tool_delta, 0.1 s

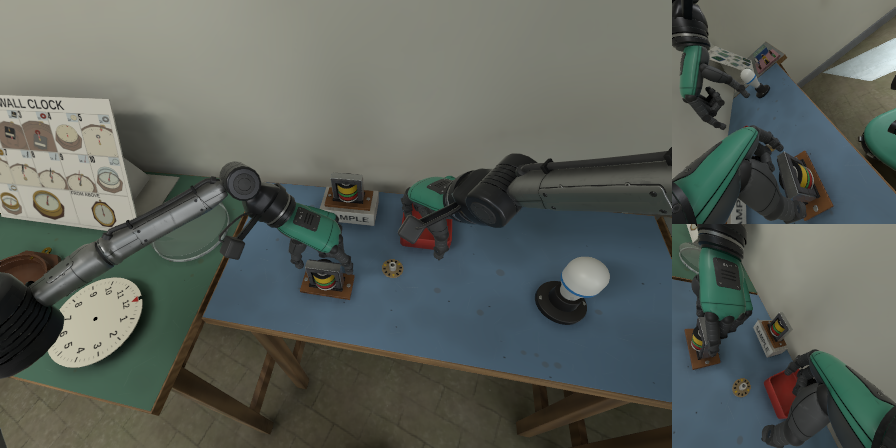R 96 484 342, 1 100 1, -40 0 91, 53, tips 15 0 124, 15 93 125, 6 44 74, -10 40 66, -21 39 59. L -79 545 322, 0 100 -2, -98 0 19, 53, tips 15 0 124, 15 -93 126, 7 -44 71, -10 -40 62, -22 -39 56. Base. Camera 617, -8 79 61, 99 10 0

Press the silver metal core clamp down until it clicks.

R500500500500500500499t500501500i500499500m500500500r500500500l500500500 L500500500500500500501t500500500i500500500m500500503r500500502l501501502 B500500500
